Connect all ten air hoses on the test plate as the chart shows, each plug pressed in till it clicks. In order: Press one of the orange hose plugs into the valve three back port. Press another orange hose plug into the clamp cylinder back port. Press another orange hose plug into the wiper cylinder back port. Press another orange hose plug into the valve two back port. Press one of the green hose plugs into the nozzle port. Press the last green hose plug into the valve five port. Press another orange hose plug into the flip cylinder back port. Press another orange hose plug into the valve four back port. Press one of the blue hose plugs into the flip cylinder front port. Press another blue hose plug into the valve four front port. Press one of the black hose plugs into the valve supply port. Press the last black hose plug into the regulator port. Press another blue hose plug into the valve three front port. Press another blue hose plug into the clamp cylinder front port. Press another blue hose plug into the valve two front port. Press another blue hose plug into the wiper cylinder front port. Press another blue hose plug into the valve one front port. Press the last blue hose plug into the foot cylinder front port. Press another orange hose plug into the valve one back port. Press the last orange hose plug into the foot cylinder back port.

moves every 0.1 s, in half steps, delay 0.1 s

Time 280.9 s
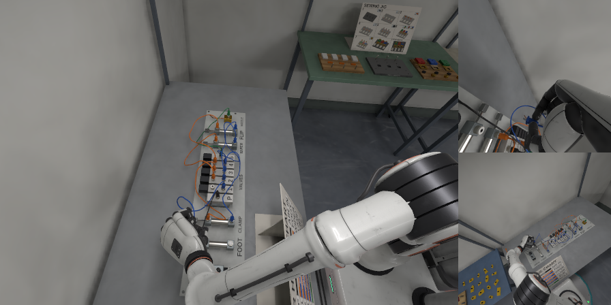C554 R485683316533566567412496547000t526551655i526578656m509564589r486561579l469560572e566570282

R566522509511564493500
R564522500509564493500
R562524496507566490500
R557526490505564490500
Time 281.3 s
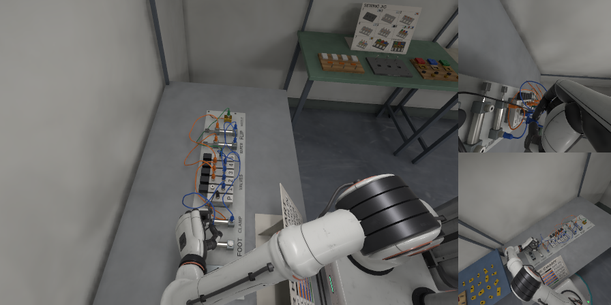C554 R501688316564560547444495583000t526551655i526578656m509564589r486561579l469560572e555581281

R553528484503562490500
R547534481501558490500
R539540481499550490500
R527546486499534492500t501516492i503486492
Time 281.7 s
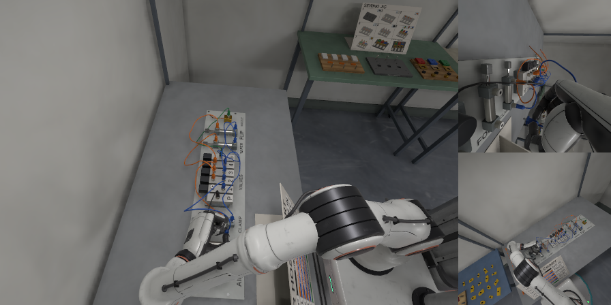C554 R512694310582556515485496599000t526551655i526578656m509564589r486561579l469560572e546593284

R514548495500516496500
R506532498500506498500
hold
hold
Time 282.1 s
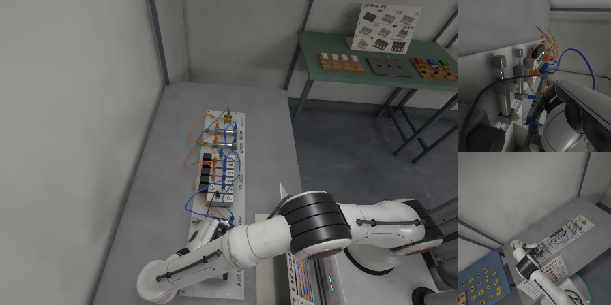C554 R515702308585553505496496600000t525551655i527578657m509564589r486561579l469560572e542599285

Rt501512495i502488494
Rt500508497i500493497r499501500
hold
R502500502i500492496
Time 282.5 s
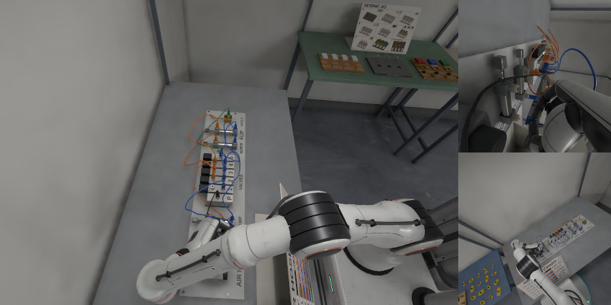C554 R515702308585553505496496600000t525551655i527578657m509564589r486561579l469560572e542598285

R502504500502500494500
R500512500505500484500
R500514500505500486500t501509496i502491495
R502512500t501511495i502489494
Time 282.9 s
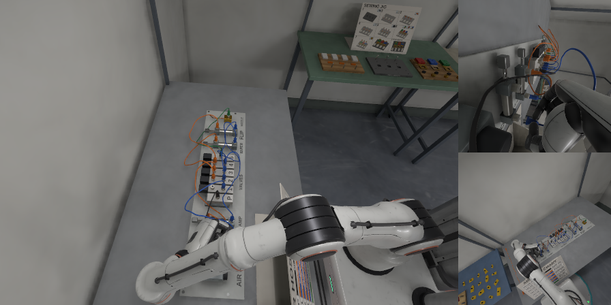C554 R515704308588547507496494600000t524551655i526578657m509564589r485561579l469560572e539605284

R502510500t501513494i502488493
R502510500t501509496i502491495
R502508502
Rt502511495i502489494
